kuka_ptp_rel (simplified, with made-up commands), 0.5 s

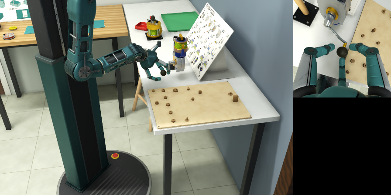R joints -73 -21 114 31 -40 97, 179 330 74, 41 48 -78, 64 -76 -13, 45, tips 0 -31 152, 27 15 152, -27 15 152. Torso joints 745. Base. Camera 910 -818 883, -48 66 -57, 82 57 -3

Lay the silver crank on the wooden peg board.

GRIP(29.9)
SET_thumb({thumb_x 0.0, thumb_y 9.1, thumb_z 0.2})
SET_index({index_x -6.5, index_y -3.2, index_z 0.4})
SET_middle({middle_x 7.2, middle_y -3.6, middle_z -0.1})
